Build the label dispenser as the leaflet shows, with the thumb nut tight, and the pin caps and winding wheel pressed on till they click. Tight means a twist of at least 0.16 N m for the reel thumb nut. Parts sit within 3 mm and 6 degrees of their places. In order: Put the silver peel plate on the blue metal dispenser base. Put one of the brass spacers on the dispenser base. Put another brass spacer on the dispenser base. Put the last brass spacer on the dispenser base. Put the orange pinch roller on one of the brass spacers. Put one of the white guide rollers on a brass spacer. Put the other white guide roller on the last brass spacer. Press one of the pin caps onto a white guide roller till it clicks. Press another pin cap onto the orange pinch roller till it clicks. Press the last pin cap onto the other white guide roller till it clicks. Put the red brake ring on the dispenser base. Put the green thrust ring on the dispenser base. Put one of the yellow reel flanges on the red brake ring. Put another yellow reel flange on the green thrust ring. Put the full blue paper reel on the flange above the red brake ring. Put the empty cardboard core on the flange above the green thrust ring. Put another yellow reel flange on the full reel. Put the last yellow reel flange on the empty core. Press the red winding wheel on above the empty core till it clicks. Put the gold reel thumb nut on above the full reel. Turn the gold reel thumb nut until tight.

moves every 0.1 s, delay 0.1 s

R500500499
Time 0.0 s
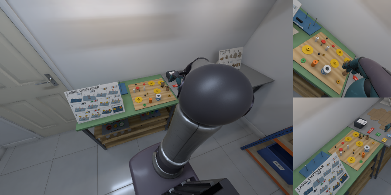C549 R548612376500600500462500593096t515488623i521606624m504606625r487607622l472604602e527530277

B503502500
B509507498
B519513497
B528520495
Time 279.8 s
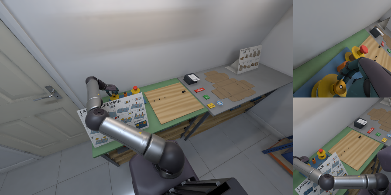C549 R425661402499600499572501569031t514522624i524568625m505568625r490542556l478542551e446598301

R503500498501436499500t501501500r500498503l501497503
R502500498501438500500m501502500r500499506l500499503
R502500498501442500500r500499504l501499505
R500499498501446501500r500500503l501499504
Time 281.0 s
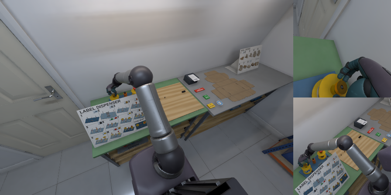C549 R425662401502600500404502528034t515522624i524571625m506572625r490540565l478539559e497565335

R503498501499442501500
R503499500499449501500t500499500i500495500m500496500
R503499500499464501500i500495500m500496500
R503499499499480500500m500496500
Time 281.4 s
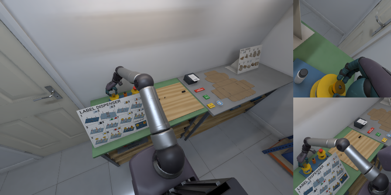C549 R425661402500600501409501458028t515524624i524566626m506567625r490540566l479539560e497585347

Rt500503500i500499500m501500500
Rt501511498i499495498m500498498r500500498l500500498
Rt502518496i499491497m500494497r500500497l500500497
Rt502519495i499490497m499492497
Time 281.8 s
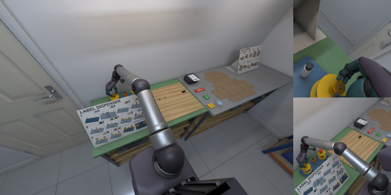C549 R425661401500600500418500443025t515525624i524565626m507565625r490540566l479539559e494592348

Ri499489496m499491497r500500497l501500497
R501499499500506501500i498488496r500500497
R501499499500521501500l501501498
R501499499500536500500t501518495i498489497r500500497l500500498
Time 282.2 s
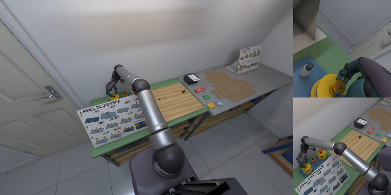C549 R425661401500600500417500444022t515527624i524564625m506564624r490540562l479540556e494592348

R502499499500549500500e518443479
R502499499501558500500m500493498r500501497l500500498
R502499499501564500500
R502500499501567500500
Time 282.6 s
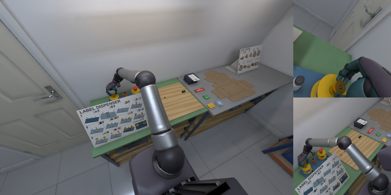C549 R425661401501600499400501494022t514527624i524563625m506564624r490540559l479540553e500574342

R502500499501564500500t504518495m500492497r500501499l500501499
R502500499501558500500
R502500499501552500500
R502500499501549500500t505518495m500491497r499501499l500501499
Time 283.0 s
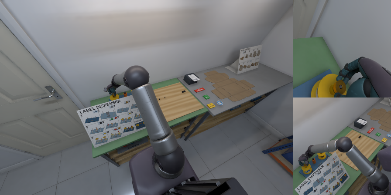C549 R425661402500600499424501565022t513527624i524564625m506565625r490541557l478541552e489560325

R502500499501549499500
R502499499500549499500
R501499499500553498500e426563443
R500498499501559498500
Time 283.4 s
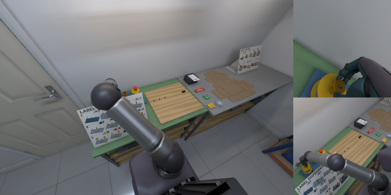C549 R426661402499600499475501597022t516527624i524564626m506564625r490542556l478542551e463566304

R499498498501564498500t500518495m500493498r500501499
R499498498501566498500
R500499498501562498500
R500499498500556498500
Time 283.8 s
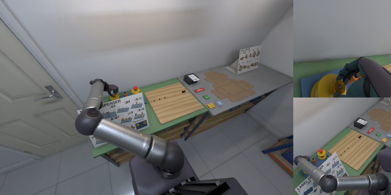C549 R426661402498600499547502588022t514526624i524563625m506564625r490543556l478542551e447590295

R500499498500548498500t503514496i498492497m500494497
R501499498500531499500t502505499i499498499m500498499
R501499498500510499500t501499500i500501500m500501500
R500499498499485499500t502497500i501504500m500503500
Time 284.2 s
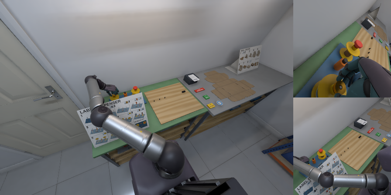C549 R426661402499600501588500547023t512526624i524563625m506564625r490543556l478542551e449603310

R500499498499465499500t502495500i500505500m500505500
R501499497499451500500t502495500i500507500m500506500r500498504l501498503e487470450
R501499497500442500500t501499500r500499503l500499503
R502500498501437500500m500502500r500498507l501498505
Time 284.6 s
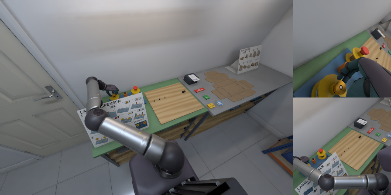C549 R426661402499600499570501572033t514521624i524569625m506570625r490542556l478541552e446597301

R502500498501436499500r500499504l500499503
R502501498501438499500
R502501498501442500500r500500502l500500502
R500500498501446501500r500500502
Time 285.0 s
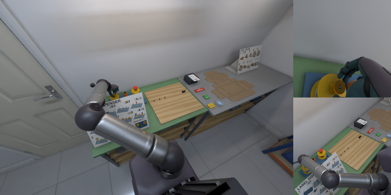C549 R426661402500600498502502600035t514522624i524572625m506572625r490540562l478539556e453576297

R499497498501449501500r500500502
R498495499501449501500r500500502l501500502
R499495499501449501500r500500502
R499495500501444502500
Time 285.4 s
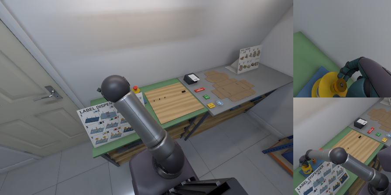C549 R426662401502600499442502582035t514522624i524572625m506572625r490540565l478539558e477560316

R500494501500439502500e558524558
R501495502500434502500e541539553
R501496502499433502500t500503500i500497500m500497500e520552547
R502498501499437502500t501510500i500495500m500495500e504559539
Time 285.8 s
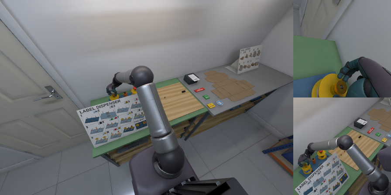C549 R425662401502600500403502524035t514522624i524572625m506572625r490540566l479539559e497566336

R503498500499443502500t500504500m500495500
R503499500499451501500t500498500i500495500m500495500
R502499499499467501500i500495500m500495500
R503500499499483500500t500504500i499500500m500499500
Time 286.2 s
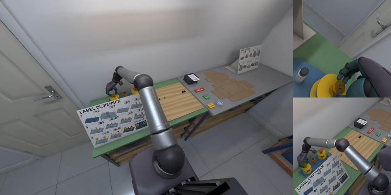C549 R425661402500600501410500456027t515524625i524566625m506566625r490540566l479539559e496586347

Rt501513498i499497499m500498499r500500498l500500499
R503499499t501520495i499494498m500495497r500500497l500500497
Rt502520494i499491497m500491496
R501499499500503500500i499489497m500489496r500500497l501500497
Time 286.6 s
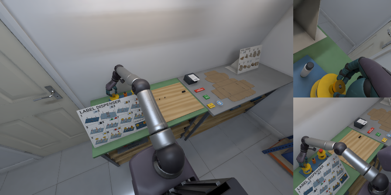C549 R425661402500600500418500443023t515527624i524566625m506565625r490540564l479539558e494592348

R501499499500516500500r500500497
R501499499500532500500t502519494m499490496l501501498
R502498498500545500500r500500497l500501498
R502499498500555500500
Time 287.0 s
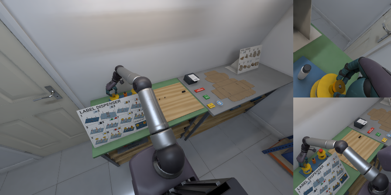C549 R425661402500600500410500457022t515527624i524564625m507564625r490540561l479540555e497586347

R501499498500562500500i498491497r500501497l500500498e499443464
R501499498501567500500
R502500498501566500500r500501498l500501498
R502500499501560500500
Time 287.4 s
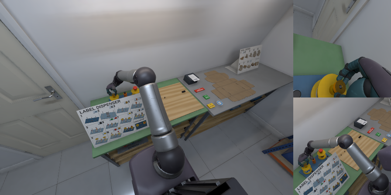C549 R425662401501600499404501527022t513527624i524564625m506564625r490541558l479540553e498566336

R502500499501554500500
R502500499501551500500t505519495r500501499l500501499
R501499499501549499500
R501499499501549499500
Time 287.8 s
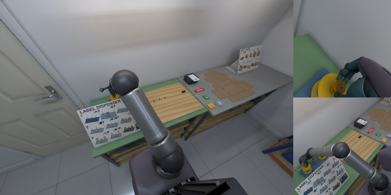C549 R426662402500600499444501583022t515528624i524565625m506565625r490541557l478542551e478560317

R500499499501551499500t502518495i498489497r499501499
R500498499501556499500
R499498499501560498500
R499498499501564498500t501520494m500492497r500501500e467575497
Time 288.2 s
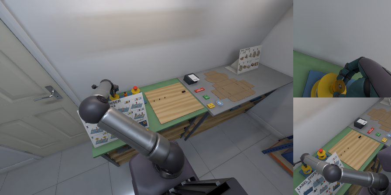C549 R426662402499600498503502600022t516527624i524565625m506564624r490542556l478542551e454575297

R499498499501564498500
R500498499501559498500
R500498499500553498500t503519495i499492498
R501499498500538499500t502509498i500496499m500496499
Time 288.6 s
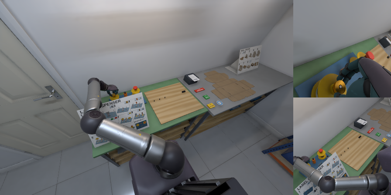C549 R426661402499600500571501571022t513527624i523564625m506564625r490543556l478542551e446598301

R501499498500519499500t501499500i500501500m500499500
R501499498500495499500t502498500i500503500m500502500
R500499498499472500500t502496500i500505500m500504500
R500499498499456500500t502496500i500505500m500506500r500498502l500499502e485475451
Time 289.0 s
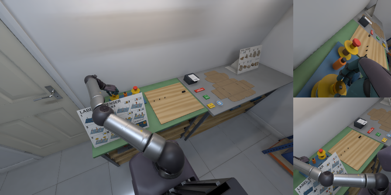C549 R426662402500600500588500547025t513525624i523565625m506565625r490543556l478542551e449603310

R501499498500445500500t501497500i500504500m500505500r500497504l500499503
R502499498501438500500t501499500r500498507l500499503
R502499498501436500500m500501500l501498505
R503500498501437500500t500501500r500500503l501499503
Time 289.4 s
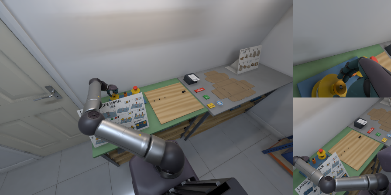C549 R426661402499600499546502589034t515521624i524571625m506572625r490540560l478541553e446591295

R502500498501441500500t500501500r500500502l500500503
R501500498502445500500r500500502l500500502
R499498498502448500500r500500502
R499497499501449501500r500500502
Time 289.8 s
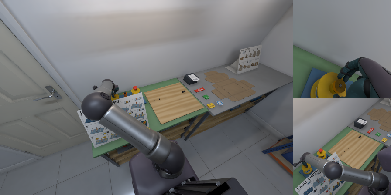C549 R426662402501600498475502597034t515522624i524571625m506572625r490540564l478540558e461568303

R499495500501449501500l501500501
R499494501500447502500
R499494501500441502500e563517558
R500494501500436502500l500499501
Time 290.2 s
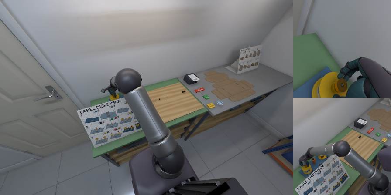C549 R426663401502600499424502565034t515522624i524571625m506572625r490540566l479540559e487560324

R501496501500433503500
R502497501499435503500t500505500i500496500m500495500
R503498502499441502500
R503498501499447501500t501500500i500496500m500495500
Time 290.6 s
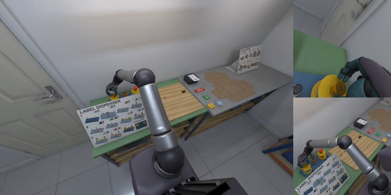C549 R425662401501600501400501492033t515523624i524570625m506571625r490540566l479539560e499573341

R503499500499460501500t500499500i500496500m500495500
R503500499499477500500i500496500m500495500
Rt500503500i500501500m500499500
Rt500511498i500497499m500497498r500500498l500500498
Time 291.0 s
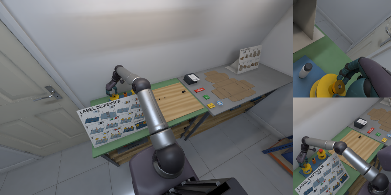C549 R425662401500600500417500445027t515523625i524565625m506564626r490540566l479539560e494591348

Rt501518496i499494498m500494497r500500497l501500497
R502499499i499492498m500492497
Rt501516496i499491498m500491497r500500497l501501497
R501499499500504500500t501513496i499493498m500492497r500500497
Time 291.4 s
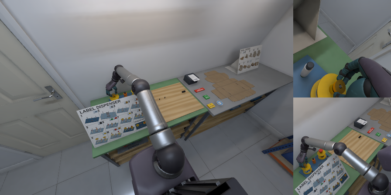C549 R425662402500600500418500443023t515527624i524565625m506564625r490540563l479539557e493593348

R501499499500518500500l501501498
R502499499500533500500r500500497l500500498
R502498499500546500500m500493498l500500498e519444481
R502498499501555500500t502515496r500501497l500500498
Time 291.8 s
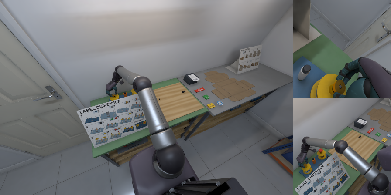C549 R425662401501600500409500459022t515526624i524564625m506564625r490540560l479540554e497585347

R502499499501561500500t502517496i499493498m500492497l500501498
R502499498501565500500t503519495i499492498m499491496r500501498
R502499498501563500500t503520495i499491498m499490496r500501498l500501499
R502499498501558500500l500501499
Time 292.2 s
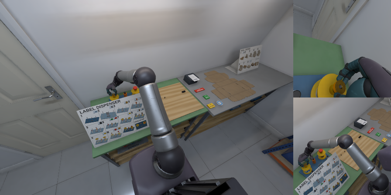C549 R425662402501600499404501527022t514527624i524564625m506564625r490541557l479541552e498566336

R502500499501554500500r499501499e432491440
R501500499501552500500
R501499499501551500500
R501499499501551499500
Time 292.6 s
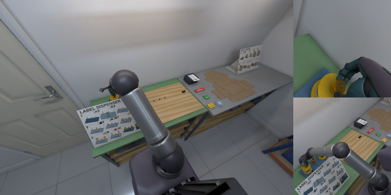C549 R426662402500600499443501582022t515528624i524565625m506565625r490542556l478542551e478560316

R501499499501555499500
R500498499501554499500t502513497i498492498m500492497r500501500
R499498498502536499500t500504499i499498499m500498499r500501500
R499498499502511499500t499499500i500502500m500502500r500499500
